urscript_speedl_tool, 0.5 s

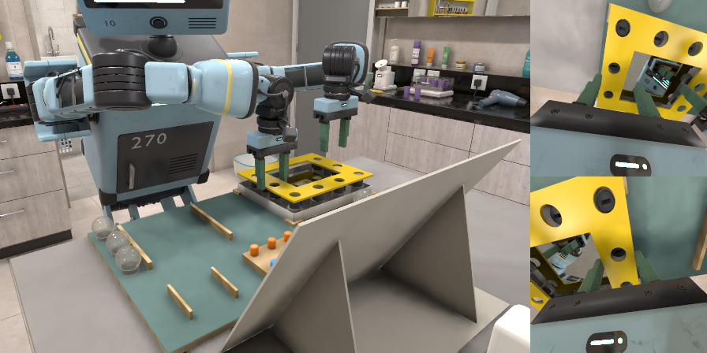R 17 347 856, 0 100 1, -80 1 -60, 55. L 176 294 971, 0 100 0, -80 0 -61, 57. Base. Camera 420, 0 37 93, 100 0 0

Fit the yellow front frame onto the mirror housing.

speedl(in_tool([0.000, 0.001, 0.023, 0.01, 0.02, 0.00]), a=5) # right
rq_move(157) # right
speedl(in_tool([0.000, 0.000, 0.000, 0.00, 0.00, 0.00]), a=5) # left
rq_move(122) # left
set_base([0.000, 0.000, 0.000])
